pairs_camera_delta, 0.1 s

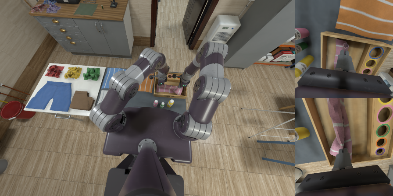R 296 -103 891, 0 37 93, 8 -93 37, 2. L 115 -123 897, 0 36 93, 9 -93 36, 2. Base. Camera 1710, 0 -36 -93

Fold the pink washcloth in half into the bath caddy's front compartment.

R: position x=+1 y=-8 z=+15 rotation rx=+0.2 ry=+0.1 rz=+0.0 grip=-1 | L: position x=+1 y=-8 z=+15 rotation rx=+0.2 ry=+0.2 rz=+0.0 | base forward=+0 left=+0 turn_left=+0.0
